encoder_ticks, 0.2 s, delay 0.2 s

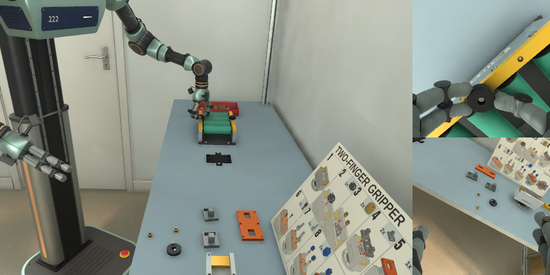R joints -50 67 117 32 1 74, 387 -326 1003, 71 42 -56, 68 -60 41, 126, tips 0 -75 146, 12 74 147, -12 74 147. L joints -12 42 90 43 -78 -110, 356 475 874, 0 0 -100, 34 94 0, 21, tips 0 21 129, 12 -18 131, -12 -16 130. Torso joints 884. Base. Camera 989 -798 1406, -39 83 -41, 90 44 3
1481,2815,3379,2412,2056,2895,126,0,-75,146,12,74,147,-12,74,147,1914,2531,3068,2534,1161,794,21,0,21,129,12,-18,131,-12,-16,130,884,0,0,2048

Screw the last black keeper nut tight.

1481,2815,3379,2415,2056,2892,126,0,-75,146,12,74,147,-12,74,147,1911,2532,3070,2534,1163,222,6,0,14,126,12,-12,127,-12,-12,128,884,0,0,2048
